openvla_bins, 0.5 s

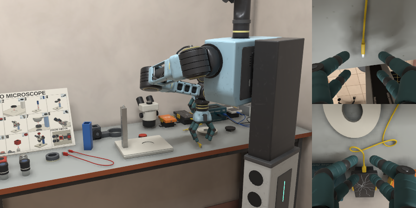R 229 43 1831, -9 87 48, -93 10 -36, 18, tips 19 -17 131, 19 17 131, -19 17 131, -19 -17 131. L 219 160 1568, 2 98 19, 98 -6 21, 46, tips 19 31 131, 19 -31 131, -19 -32 131, -19 32 131. Base. Camera 607, -1 -97 -25

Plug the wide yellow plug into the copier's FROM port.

128 128 128 128 128 128 42 128 128 128 128 128 128 128 128 128 128 128 128 129 140 126 128 131 129 79 128 122 128 128 132 128 128 132 128 128 124 128 128 128 128
